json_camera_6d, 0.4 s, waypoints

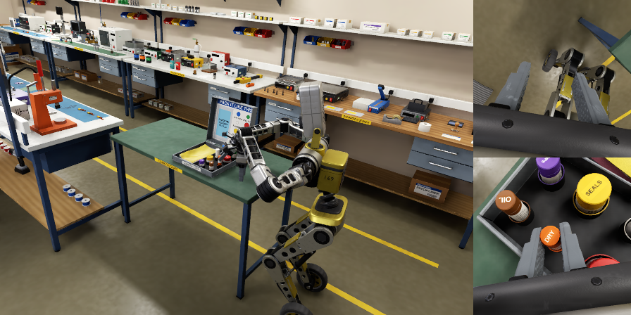R -105 3 2113, -68 70 21, -19 -45 87, 19. L 25 84 1569, -5 90 44, 17 -43 89, 51. Base. Camera 1019, 5 -90 -44
{"right": {"position": [-0.105, 0.003, 2.113], "rotation": [-0.705, -0.556, -0.440, -0.192, -0.448, 0.873], "gripper": 0.019}, "left": {"position": [0.025, 0.084, 1.569], "rotation": [-0.983, -0.123, 0.134, 0.174, -0.425, 0.888], "gripper": 0.051}, "base": [0.000, 0.000, 0.000]}

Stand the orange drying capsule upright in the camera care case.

{"right": {"position": [-0.106, 0.021, 2.122], "rotation": [-0.702, -0.555, -0.446, -0.199, -0.449, 0.871], "gripper": 0.009}, "left": {"position": [0.026, 0.085, 1.568], "rotation": [-0.985, -0.120, 0.121, 0.161, -0.428, 0.889], "gripper": 0.051}, "base": [0.000, 0.000, 0.000]}
